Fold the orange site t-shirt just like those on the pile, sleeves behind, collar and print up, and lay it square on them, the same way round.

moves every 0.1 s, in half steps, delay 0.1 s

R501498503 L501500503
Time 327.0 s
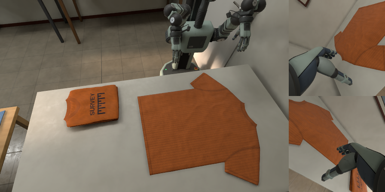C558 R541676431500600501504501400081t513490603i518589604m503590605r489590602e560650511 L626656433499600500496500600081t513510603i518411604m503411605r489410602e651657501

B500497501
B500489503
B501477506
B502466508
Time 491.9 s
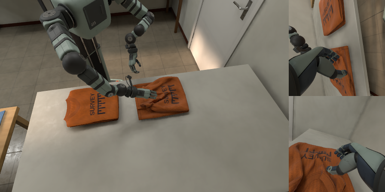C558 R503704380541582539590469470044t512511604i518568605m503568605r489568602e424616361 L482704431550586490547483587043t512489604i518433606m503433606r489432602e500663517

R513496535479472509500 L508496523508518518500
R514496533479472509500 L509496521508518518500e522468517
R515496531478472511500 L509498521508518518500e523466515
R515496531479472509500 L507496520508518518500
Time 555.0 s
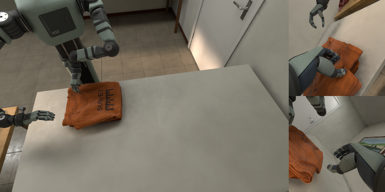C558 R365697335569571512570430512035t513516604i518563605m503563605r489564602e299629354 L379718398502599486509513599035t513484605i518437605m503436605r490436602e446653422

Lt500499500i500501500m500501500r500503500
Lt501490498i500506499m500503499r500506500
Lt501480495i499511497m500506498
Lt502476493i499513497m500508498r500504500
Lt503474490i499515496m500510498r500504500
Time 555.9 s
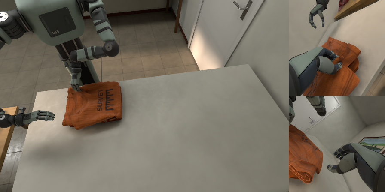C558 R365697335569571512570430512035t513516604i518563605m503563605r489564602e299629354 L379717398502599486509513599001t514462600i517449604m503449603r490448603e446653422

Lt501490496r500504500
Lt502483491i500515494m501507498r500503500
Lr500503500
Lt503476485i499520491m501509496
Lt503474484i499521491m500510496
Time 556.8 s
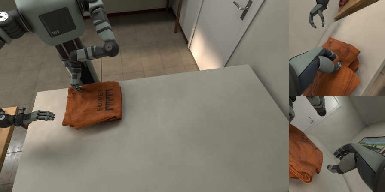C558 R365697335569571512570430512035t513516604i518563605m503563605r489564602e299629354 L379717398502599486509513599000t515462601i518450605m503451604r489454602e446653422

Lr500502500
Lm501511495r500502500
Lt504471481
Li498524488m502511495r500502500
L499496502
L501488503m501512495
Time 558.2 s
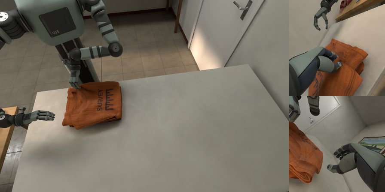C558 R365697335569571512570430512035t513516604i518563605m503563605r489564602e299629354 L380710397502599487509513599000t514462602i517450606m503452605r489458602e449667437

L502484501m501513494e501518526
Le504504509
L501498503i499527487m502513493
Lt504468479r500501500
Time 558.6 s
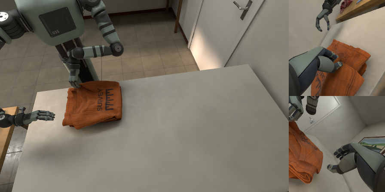C558 R365697335569571512570430512035t513516604i518563605m503563605r489564602e299630354 L381707397502599487510513599000t514462602i517450606m501453605r489458602e449670441

hold
Li499527486
Lm500513493
L503498504t504468478
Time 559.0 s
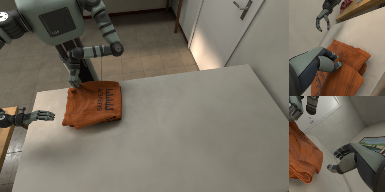C558 R365697335569571512570430512035t513516604i518563605m503563605r489564602e299629354 L381707397502599487510513599000t515462602i517450606m504452606r489458602e449670440

hold
Lr501501500
hold
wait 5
L501490503
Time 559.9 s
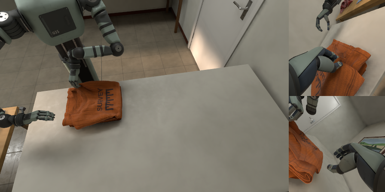C558 R365697335569571512570430512035t513516604i518563605m503563605r489564602e299629354 L381707397502599487510513599000t514462602i517450606m502453605r490458603e449670441

L502482501
L504476500
L507474499
L505472498
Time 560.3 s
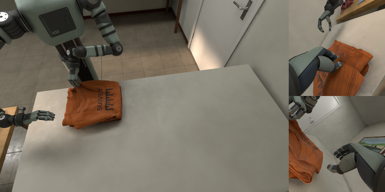C558 R365697335569571512570430512035t513516604i518563605m503563605r489564602e299629354 L382703397502599487510513599000t514462602i517450606m502453605r490458603e445677451

L505472498
L504476500
L504480500
L503488502
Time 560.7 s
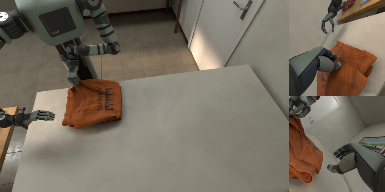C558 R365697335569571512570430512035t513516604i518563605m503563605r489564602e299630354 L383698396502599487509513599000t514462602i517450606m502453605r490458603e439683459

hold
hold
hold
hold
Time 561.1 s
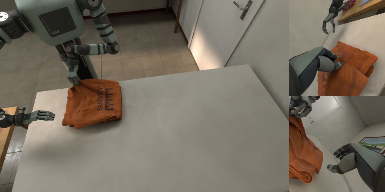C558 R365697335569571512570430512035t513516604i518563605m503563605r489564602e299630354 L383697396502599487509513599000t514462602i517450606m502453605r490458603e438683459

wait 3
L503486499499496502500
L505476496499494502500
L507472495500492500500
L509468491498492499500
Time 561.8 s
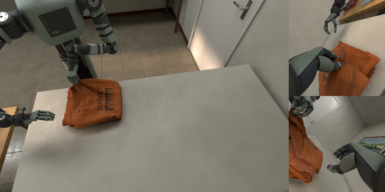C558 R365697335569571512570430512035t513516604i518563605m503563605r489564602e299630354 L384694395502599487506513599000t514462602i517450606m502453605r490458603e432685463

L511466488497490501500
L516466484499490502500
L520468481499490502500
L524472477499488502500e489498487
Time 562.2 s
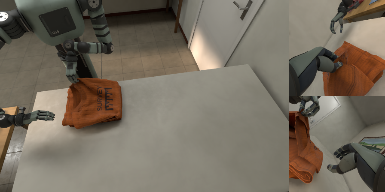C558 R365697335569571512570430512035t513516604i518563605m503563605r489564602e299630354 L387687392502599487498513599000t514462602i517450606m502453605r490458603e425687464

L529476473499488502500e508494477
L532478467499488502500e516492472
L535482462499486502500e520490468
L534486460497486501500e526486466
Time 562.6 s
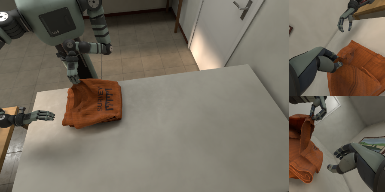C558 R365697335569571512570430512035t513516604i518563605m503563605r489564602e299630354 L393682385502599487489513598000t514462602i517450606m502453606r490458603e427685459

L534492460497486501500e532484467
L532498459499486502500e534482468
L533504457499486502500
L532508459499486502500
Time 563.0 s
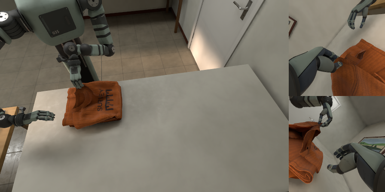C558 R365697335569571512570430512035t513516604i518563605m503563605r489564602e299629354 L401681375502599486478514597000t514462602i517450606m502453606r490459603e434682452

L531512460499486502500
L530516462499486502500
L528518466499486502500
L527520467499488502500
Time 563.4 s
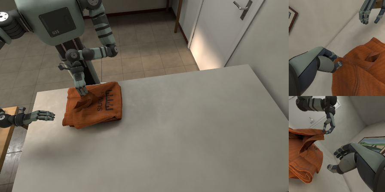C558 R365697335569571512570430512035t513516604i518563605m503563605r489564602e299629354 L407684366502599486468514594000t514462602i517450606m502453606r490459602e440677447

L528522470499488502500
L528522474497488501500
L526522478497488501500
L526520478499488502500
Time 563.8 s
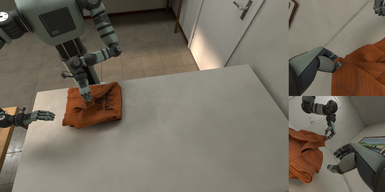C558 R365697335569571512570430512035t513516604i518563605m503563605r489564602e299629354 L413690359503599486459514590000t514462602i517450606m502453605r490459602e447673443

L522520480500490500500
L519518483499492502500
L517516486499492502500
L516514488500494500500
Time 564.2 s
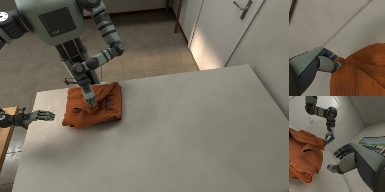C558 R365697335569571512570430512035t513516604i518563605m503563605r489564602e299629354 L418694354502599486452514587000t514462602i517450606m502453605r490459602e450670441

L510508494500496500500
hold
hold
hold
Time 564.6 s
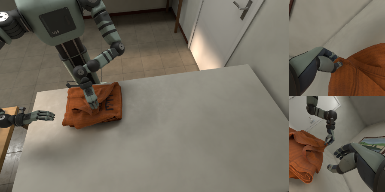C558 R365697335569571512570430512035t513516604i518563605m503563605r489564602e299629354 L420696352503599486450514586000t514462602i517450606m502453605r490459602e450669440

hold
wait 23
L495490509500504500500
L488480516500506500500
L487476520500506500500
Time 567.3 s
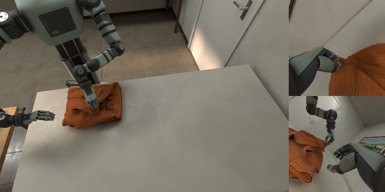C558 R365697335569571512570430512035t513516604i518563605m503563605r489564602e299629354 L418694354502599486452514587000t514462602i517450606m502453605r490459602e449670441

L484474521501506498500
L481472522501508498500
L479472525501510498500
L478474527500510500500
